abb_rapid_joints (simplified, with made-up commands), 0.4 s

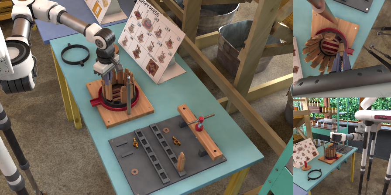R joints -78 99 91 134 84 83 4, 579 64 161, 0 -1 -100, -86 -51 0, 6. Torso joints 677. Base. Camera 276 -909 1135, 31 61 -73, 91 -42 3
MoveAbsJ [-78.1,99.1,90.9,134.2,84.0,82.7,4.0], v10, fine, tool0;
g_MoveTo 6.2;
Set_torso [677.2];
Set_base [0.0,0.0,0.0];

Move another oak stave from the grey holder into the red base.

MoveAbsJ [-77.9,98.8,91.8,134.2,84.8,82.4,3.8], v20, fine, tool0;
g_MoveTo 0.2;
